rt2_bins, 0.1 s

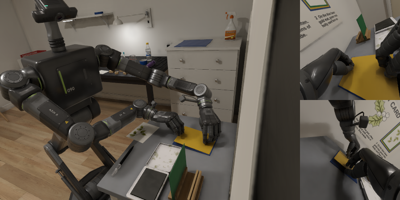R 518 184 28, 60 3 -80, 78 20 59, 8, tips 17 31 126, 21 54 127, 4 54 125, -12 50 121, -27 50 109. L 638 190 21, 13 -34 -93, -61 72 -34, 0, tips 14 -46 124, 22 -53 126, 4 -52 125, -13 -51 122, -28 -53 109. Base. Camera 879 -423 562, -58 68 -45, 79 60 -12

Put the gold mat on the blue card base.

0 125 128 128 127 134 128 202 128 124 127 128 134 129 128 133 128 128 131 128 127 135 128 128 128 128 128 128 128 255 128 128 128 128 128 128 128 128 128 128 128 128 128 128 128 128 128 128
